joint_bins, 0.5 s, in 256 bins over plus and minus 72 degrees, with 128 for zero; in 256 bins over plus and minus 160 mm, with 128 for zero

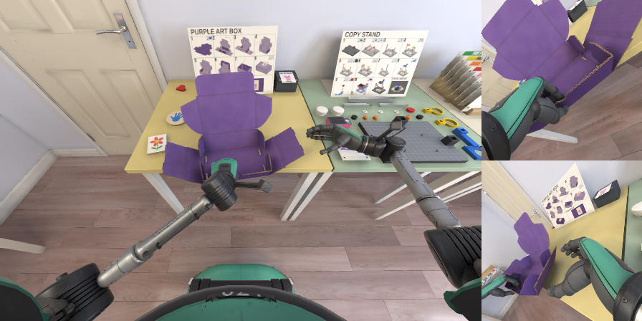R joints 34 38 -14 55 124 -75 -17, 548 -270 856, -20 95 -23, 98 22 4, 84, tips 15 -3 124, 21 97 126, 4 97 125, -13 97 122, -28 96 106. L joints 17 21 -49 121 -16 -82 54, 432 32 789, 17 0 -99, -99 -2 -17, 0, tips 16 -41 123, 20 -54 124, 5 -53 125, -12 -51 121, -27 -52 109. Torso joints 235. Base. Head 0 45. Camera 137 0 1279, 61 0 -80, 0 -100 0

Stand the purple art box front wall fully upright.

128 128 128 128 128 128 128 223 128 128 128 128 128 128 128 128 128 128 128 128 128 128 128 144 117 140 109 158 115 110 0 127 128 128 128 129 127 128 128 128 128 128 128 128 128 128 128 128 128 128 128 128
